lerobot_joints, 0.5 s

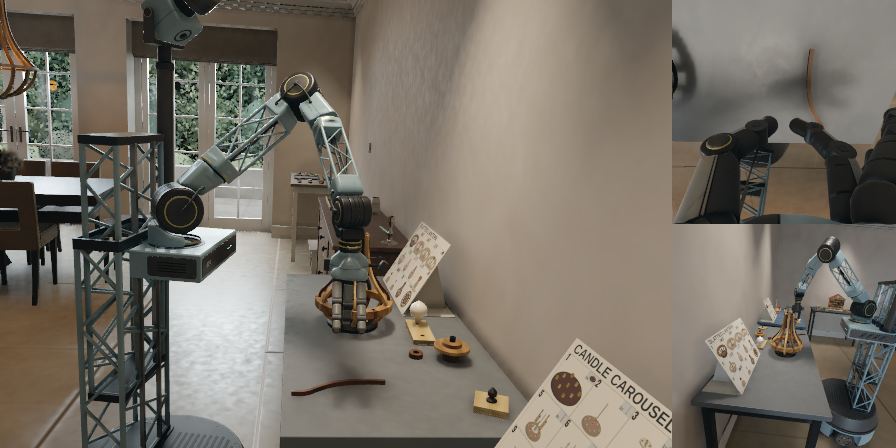R joints -31 45 -61 122 56 49 18, 581 -151 167, 0 1 -100, 13 -99 -1, 15, tips 0 -20 175, 30 125 157, 0 18 178, -30 125 157. Torso joints 493. Base. Camera 655 -1475 674, -8 98 -20, 99 10 5
{"j1.pos": -31.1, "j2.pos": 44.8, "j3.pos": -60.8, "j4.pos": 121.6, "j5.pos": 55.7, "j6.pos": 48.7, "j7.pos": 17.6, "grip.pos": 10, "thumb_x.pos": 0.0, "thumb_y.pos": -20.5, "thumb_z.pos": 175.4, "index_x.pos": 30.3, "index_y.pos": 124.9, "index_z.pos": 156.5, "middle_x.pos": 0.0, "middle_y.pos": 17.6, "middle_z.pos": 178.0, "ring_x.pos": -30.3, "ring_y.pos": 124.7, "ring_z.pos": 156.7, "t1.pos": 492.6, "forward.pos": 0.0, "left.pos": 0.0, "turn_left.pos": 0.0}

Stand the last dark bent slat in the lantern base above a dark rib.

{"j1.pos": -15.1, "j2.pos": 50.2, "j3.pos": -48.0, "j4.pos": 119.2, "j5.pos": 61.5, "j6.pos": 40.8, "j7.pos": -12.2, "grip.pos": 10, "thumb_x.pos": 0.0, "thumb_y.pos": -20.6, "thumb_z.pos": 175.8, "index_x.pos": 30.3, "index_y.pos": 124.9, "index_z.pos": 156.5, "middle_x.pos": 0.0, "middle_y.pos": 18.0, "middle_z.pos": 178.1, "ring_x.pos": -30.3, "ring_y.pos": 124.7, "ring_z.pos": 157.1, "t1.pos": 492.0, "forward.pos": 0.0, "left.pos": 0.0, "turn_left.pos": 0.0}
